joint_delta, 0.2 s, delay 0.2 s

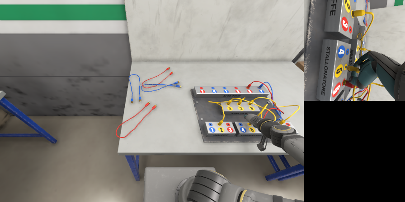R joints 123 47 72 124 7 4 -125, 375 -336 66, 34 -58 -74, 86 50 -1, 1, tips 11 29 89, 15 49 92, 5 38 52. Torso joints 524. Base. Head 0 50. Camera 16 159 652, 64 0 -77, 0 -100 0

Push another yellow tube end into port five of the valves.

R499515488502492493492499t507526482i507474477m500500501 B500500500
